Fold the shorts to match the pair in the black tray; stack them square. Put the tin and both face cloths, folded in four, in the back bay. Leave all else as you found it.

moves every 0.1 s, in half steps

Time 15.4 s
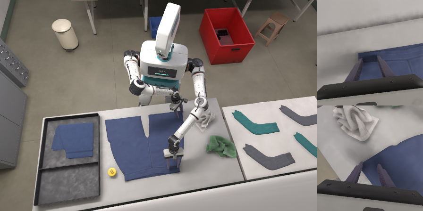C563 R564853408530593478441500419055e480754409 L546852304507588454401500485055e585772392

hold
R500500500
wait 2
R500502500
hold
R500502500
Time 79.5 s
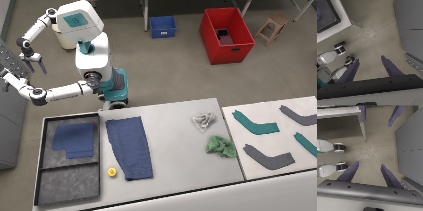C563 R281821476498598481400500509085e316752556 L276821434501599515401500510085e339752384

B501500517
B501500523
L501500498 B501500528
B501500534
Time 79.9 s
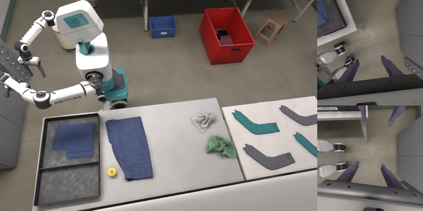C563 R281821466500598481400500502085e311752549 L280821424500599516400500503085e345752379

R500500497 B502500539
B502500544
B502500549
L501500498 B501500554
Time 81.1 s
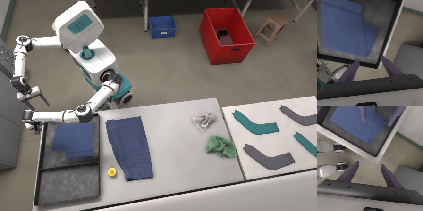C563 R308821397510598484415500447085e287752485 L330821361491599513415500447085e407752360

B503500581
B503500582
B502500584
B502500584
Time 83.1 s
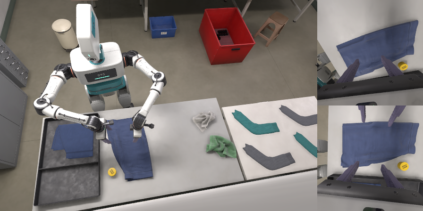C563 R436821349519598502509500400085e349752369 L477821353484599498510500400085e514752423

B501500534
B501500529
B501500523
L498500499 B501500517
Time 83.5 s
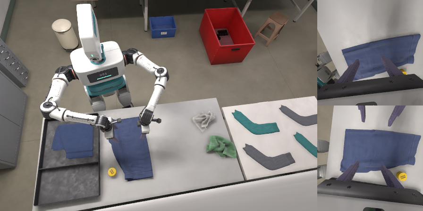C563 R446821352519598503518500402085e359752364 L487821359484599497518500402085e518752433

R497500500 L497500497500502500500 B500500511
B500500506
hold
hold
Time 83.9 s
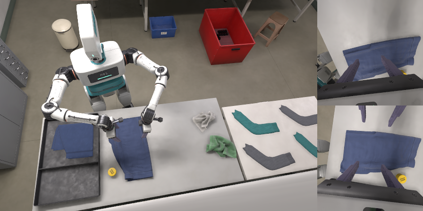C563 R448821352519598504519500402085e361752363 L489821360484599497519500402085e519752435

hold
hold
R498512490 L498512490
R495528481 L494528479
R494542472500502500500 L493542471
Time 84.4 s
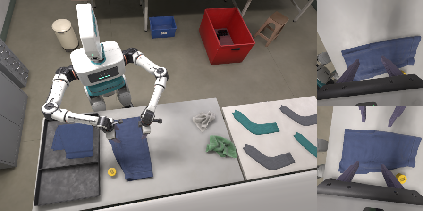C563 R447824350519598504519500402085e361754363 L488824358484599497519500402085e517754433

R496550471 L494550466500502500500
R496554473500502500500 L494556469
R496556476 L495558475
R497556482e505524497 L494556482
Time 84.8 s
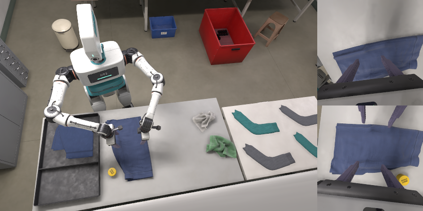C563 R446836344519598504518500402085e361760361 L487836352484599498518500402085e512761427

R499556489500502500500e507520498 L496556489
R500558497 L499558494
R498558499 L500558497
R500550500 L500550500
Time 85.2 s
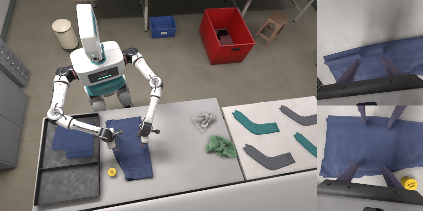C563 R446848343519598504517500401085e363766361 L486848350484599497518500402085e510768424

R500538500 L500538500
R500520500 L501520498
hold
hold
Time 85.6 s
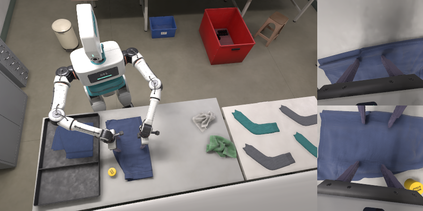C563 R446854343519598504517500401085e363769361 L486854350484599497518500402085e510771424

hold
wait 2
R500502500 L500504500
R500506500 L500508500
R500508500 L500512500
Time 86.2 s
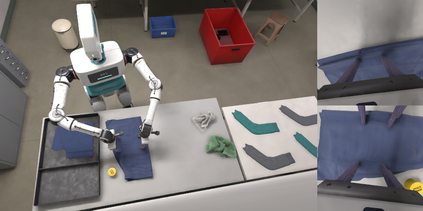C563 R446854343519598504517500401085e363769361 L486855350484599497518500402085e510771424

R500506500 L500512500
L500512500
R501506498 L500510500
R501508498 L500512500
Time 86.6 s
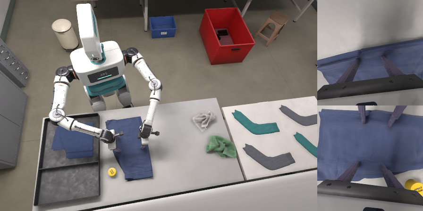C563 R446855343519598504517500401085e363770361 L486856350484599497518500402085e509773424

L500512500
R500506500 L502510501
hold
R500506497
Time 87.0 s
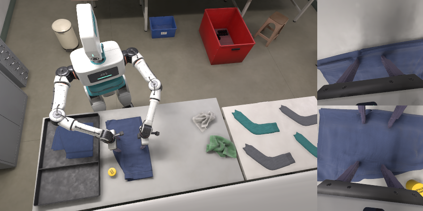C563 R446856343519598504517500401085e364770361 L486857350484599497518500402085e509773424

R500506497 L500510500
R500506500 L500512500
R500504500
R500506500 L500512500500502500500
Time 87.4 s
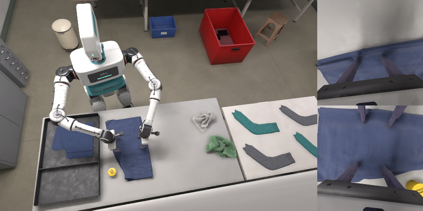C563 R446857343519598503517500401085e364771361 L486857350484599497518500402085e509773424

R501508498500500500495 L500512500500502500495
R500508500
R500510500
hold
hold
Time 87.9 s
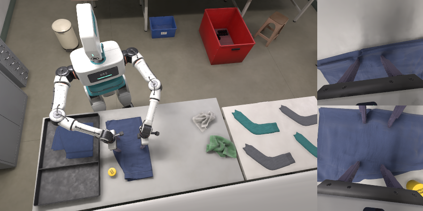C563 R446857343519598503517500401081e364771361 L486857350484599497517500402081e509773424

hold
R500510497500500500496 L502512501500500500496
hold
R498512499499500502495 L502512501500500500495
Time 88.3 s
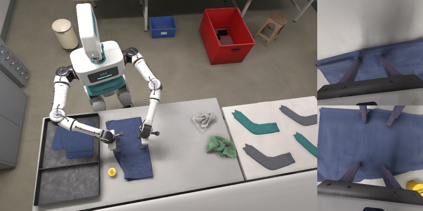C563 R446857343519598503517500401077e363771361 L486857350484599497517500402077e509773424

hold
R498510499500500500496 L500514500501500498496
hold
R500510497500500500495 L500512500500500500495
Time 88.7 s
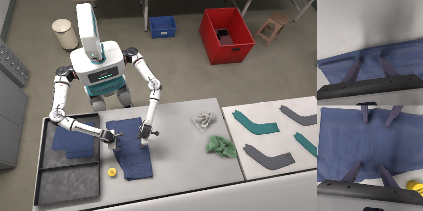C563 R446857343519598503517500401069e363771361 L486857350485599497518500402069e509773423

hold
R500510497499500502495 L502512501500502500495
R500512497
R498512499500500500496 L502514501502500501496
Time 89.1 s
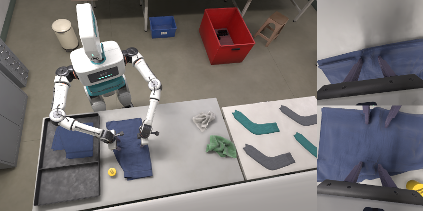C563 R446857343519598503517500401060e364771361 L486857350485599497517499401060e509773424

hold
R500512497500500500495 L500514500500500500495
hold
R498512499499500502496 L502514501501500498495
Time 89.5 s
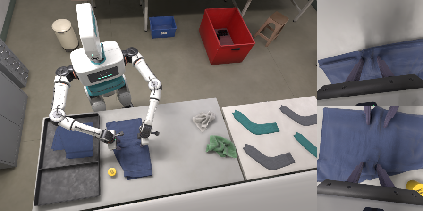C563 R446857343520598503517500401052e363771361 L486857350485599497517499402052e509773424

hold
R498512499502500501495 L502514501502500501496
hold
R500510497499500502495 L500514503500500500495
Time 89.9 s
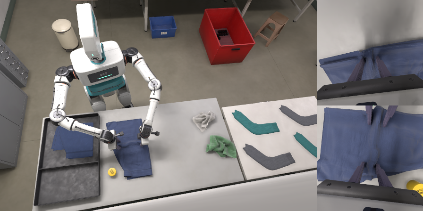C563 R446857343519598504517501401044e364771361 L486857350484599497517500402044e509773424

hold
hold
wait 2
R498512499
R498512499500500500496 L502514501503500500495
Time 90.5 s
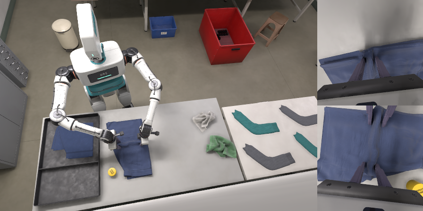C563 R446857343519598503517500401040e364771361 L486857350485599497517499402040e510773424

hold
hold
hold
L500516503
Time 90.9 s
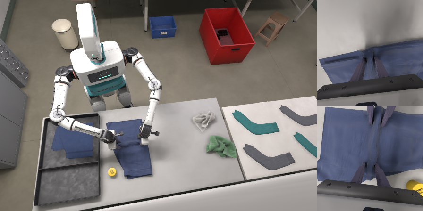C563 R446857343519598503517500401036e364771361 L486857350485599497517500402036e509773423

hold
R500512497500500500495 L500514503500500500496
hold
hold
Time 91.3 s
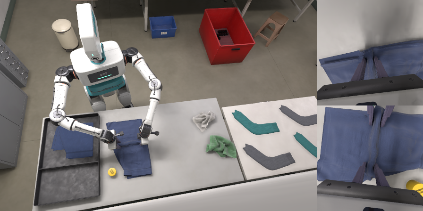C563 R446857343519598503517500401032e363771361 L486857350485599496518499402033e510773424

R498510499
R498510499502500501495 L502514501502500501495
hold
hold
R498512499
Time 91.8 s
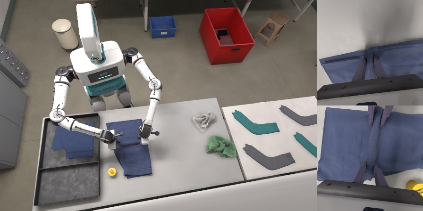C563 R446857343519598504517500401028e364771361 L486857350484599497518499402028e510773424

R498512499499498502495 L500514500501502498495
hold
L502514501502500501500
hold
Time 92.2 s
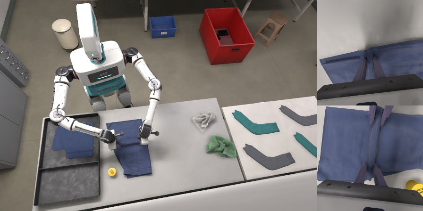C563 R446857343519598503518499402024e364771361 L486857350485599497517500401024e509773424

R498514499502500501495 L502514501500500500495
hold
R498512499
hold
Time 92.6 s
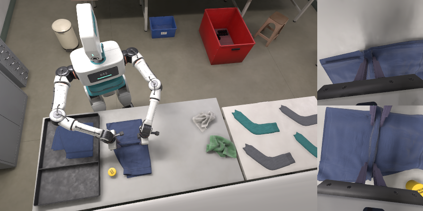C563 R446856343519598503517500402020e364771361 L486857350485599496517499402020e510773424

R498514499500500500495 L502514501503500500495
hold
R497512500
L500514500500500500500
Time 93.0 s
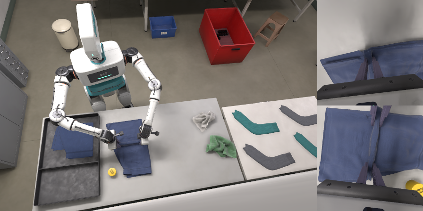C563 R446856343520598503517499402017e363771361 L486857350485599497517500402017e509773423

R497514500502500501494 L500514500500500500494
hold
R497512500
hold
R497512500500500503495 L501516498500500500494
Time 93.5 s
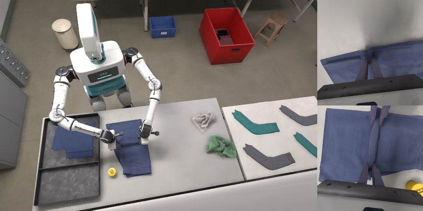C563 R446856343520598503517499402014e363771361 L486857350485599497517500402015e509773424

L501514498
R499514502503500503494
hold
R497514503502500501495
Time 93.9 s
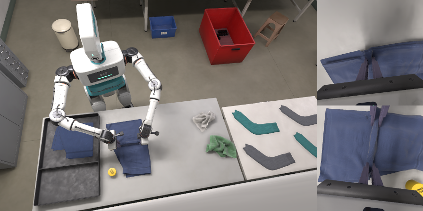C563 R446856343520598503517500401010e363771361 L486857350485599497518500402014e509773424

R497512503500500503495
R497512503500500503495
hold
R497512503503498503500
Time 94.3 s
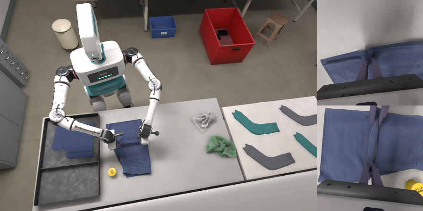C563 R446856343520598502516499401009e363771361 L486857350485599497518500402014e509773424

hold
hold
R497506503 L501504498
R496496502 L501494498
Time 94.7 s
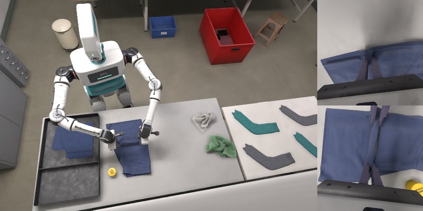C563 R446856343519598503517500401009e363771361 L486857350485599497518500402014e509773424

R496484502 L501480498500502500500
R496470502502500501500 L503466500
R499462502 L503460500
R499462502499500502500 L503460500500500500490
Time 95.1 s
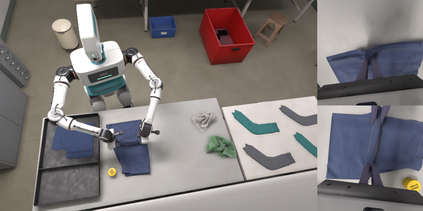C563 R446849343519598504517500401009e362769361 L486849350485599497517500401014e510770424

R497462500 L501462498497500500500
R498462499497500500500 L501462498
R498462499 L502460501498500499500
R498462499497500500500e497470503 L502460501498500499494
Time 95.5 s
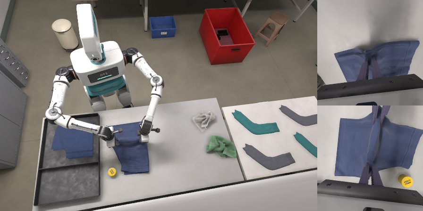C563 R445841343519598502517499401009e361764361 L486841350485599495517498401011e512765426

R500460500496500499500e495470503 L503460500496500499494
R500460500496500499500 L502462501496500499494
R497468500497500500500 L502470501
R497478500 L502480501
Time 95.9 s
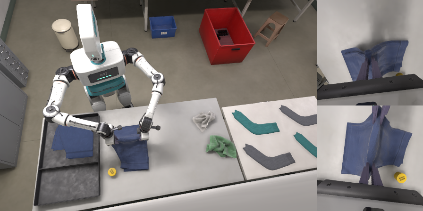C563 R445833343519598499517496402009e360759361 L487833350485599493517495401011e513761428

R500490500 L502490501
L500496500498500499500
L500500500
hold
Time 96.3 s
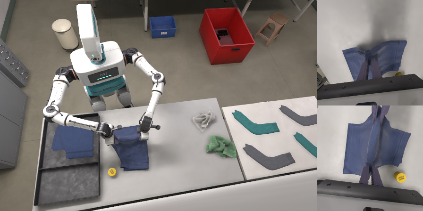C563 R445833343519598499517496402009e360759362 L487832350486599492517495402011e514760428

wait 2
R500492500497500500500 L500492500
R500482500 L500484500497500500500
R498472499496500499500 L500474500
R498466499496500499500 L500466500496500499500
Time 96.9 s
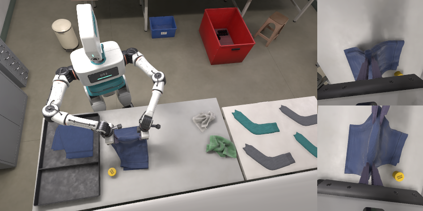C563 R445829343519598497517494402009e359757362 L487829350485598491517494402011e514759429

R498458499494500498500 L500458500494500498500
R500454500493500499500 L500454500494500498500
R500452500493500499500e494468508 L500452500494500501500
R500452500493500499500 L500452500494500501500
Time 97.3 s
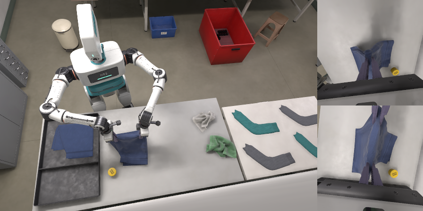C563 R445820343520598493517489402009e358752363 L486820350486598486517489402011e516754431

R498452499493500499500 L499452502494500498500
R497452500493500499500 L499452502494500498500
R497452500494500498500 L500452500493500499500
R500452500494500498500 L500454500493500499500e501470514
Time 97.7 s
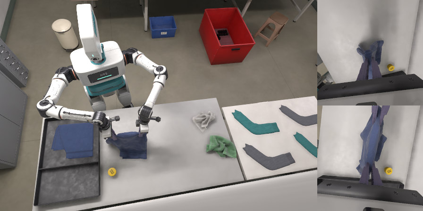C563 R445809343521597488517484403009e357747364 L486809350487597482517484403011e517749434

R498452499491500498500 L500454500493498499500e501472514
R498452499488500498500 L498452499491500498500
R498452499488500498500 L497452500490500497500
R497452500490500500500 L499452502490500497500
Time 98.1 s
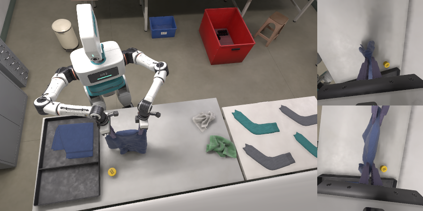C563 R445799343523595481517477404009e356742366 L486799350488596475517477404011e517743437

R497450500490500500500e497470513 L500450500490500500500
R497452500488500498500 L498450499490500500500
R497452500488500498500 L497452500490500497500
R496452499488500498500 L497454500490500497500
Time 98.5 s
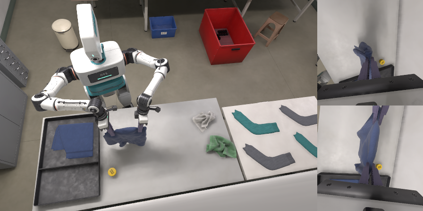C563 R444788343524593473516469406009e354736369 L485788350490594468516469406008e518739441

R498456499490500500500 L498456499491500498500
R498462499493500499500 L500462500493500499500
R497470500494500498500 L499470502493500499500
R497480500496500499500 L499480502496500499500
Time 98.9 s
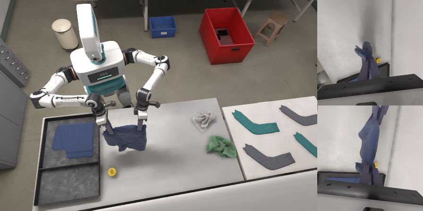C563 R444779343525591468516463408009e354733371 L485780350490592462516463408007e519736443

R497490500497500500500 L500490500
R500496500
hold
hold
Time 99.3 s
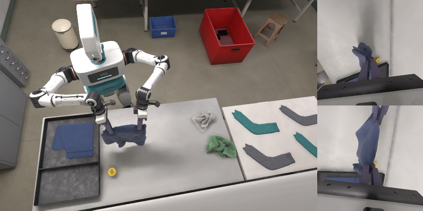C563 R444778343525591467516463409009e354732371 L485778350490592461516463409007e518736443

hold
hold
hold
hold
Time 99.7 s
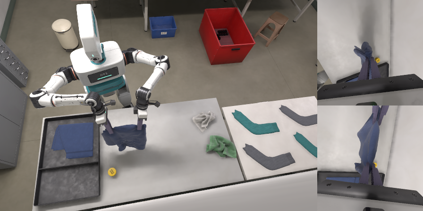C563 R444778343525591467516463409009e354732371 L485779350490592461516463409007e518736443

hold
hold
hold
hold
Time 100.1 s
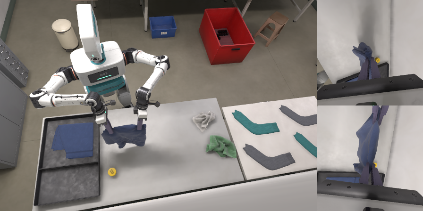C563 R444778343525591467516463409009e354732371 L485779350490592461516463408007e518736443

hold
hold
hold
hold
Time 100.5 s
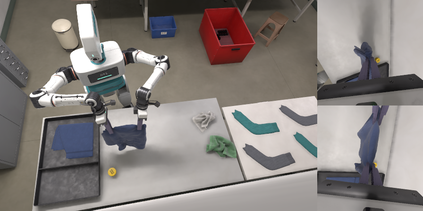C563 R444778343525591467516463409009e354732371 L485779350490592461516463408007e518736443

hold
B499500497
B498500489
B495500477
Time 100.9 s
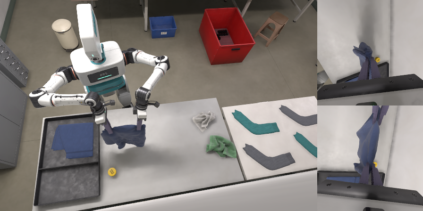C563 R442778343524591467515463408009e352732372 L483779349490592461515463408007e518736442

R496498499 L497498500 B492500464
B490500454
L497498500 B488501445
B487501437
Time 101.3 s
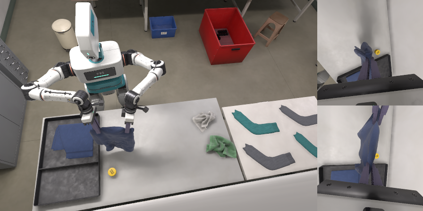C563 R422778343520591464502463407009e337732384 L464779343485592463502463407007e511736431

R499500502 L500498500 B486501431
L497498500 B485501427
R497498500 B484501425
B484501425
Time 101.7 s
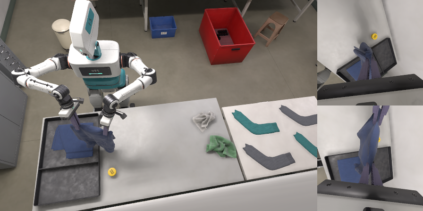C563 R390778349512591460482463409009e316732408 L431779340477592468482463409007e496736415

B484501427
R500500500499502502500 B485501432
B487501438
R502498501 B489501446
